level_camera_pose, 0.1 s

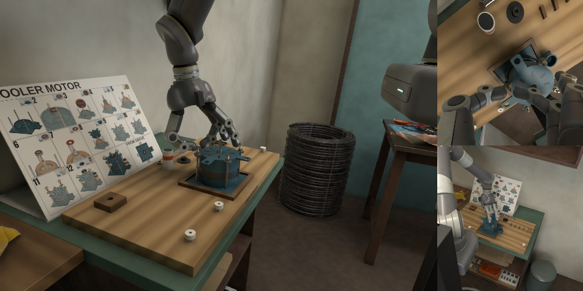R -37 251 683, 18 98 6, 86 -18 47, 10, tips 0 -18 158, 30 95 177, 0 15 162, -30 94 176. Camera 379, 2 34 94, 100 -6 0
R491563421518598506586482547010t500500500i500500500m500500500r500500500

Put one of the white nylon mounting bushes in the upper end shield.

R492559418517598506587483547025t500493500i500520488m500509499r500517491
